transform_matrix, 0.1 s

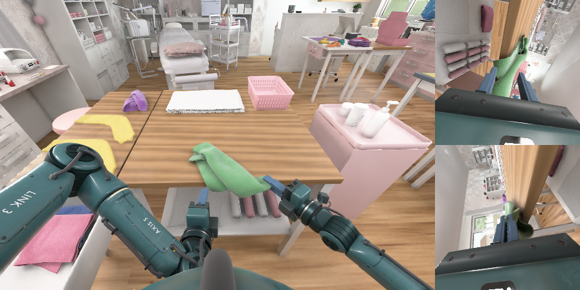R 457 -157 847, 81 58 -10, -5 -11 -99, 3. L 396 37 832, 94 -7 -32, 32 1 95, 45. Base. Head 0 40. Camera 114 0 1280, 77 0 -64, 0 -100 0
right matrix: 0.584 -0.051 0.810 0.457 -0.809 -0.109 0.577 -0.157 0.058 -0.993 -0.105 0.847; gripper: 0.003
left matrix: 0.064 0.323 0.944 0.396 0.997 0.012 -0.072 0.037 -0.035 0.946 -0.321 0.832; gripper: 0.045
base: 0.000 0.000 0.000
head: 0.002 0.700

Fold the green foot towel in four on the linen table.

right matrix: 0.584 -0.052 0.810 0.466 -0.809 -0.111 0.577 -0.157 0.060 -0.992 -0.107 0.846; gripper: 0.000
left matrix: 0.064 0.323 0.944 0.406 0.997 0.012 -0.072 0.037 -0.035 0.946 -0.321 0.832
base: -0.008 0.000 0.000
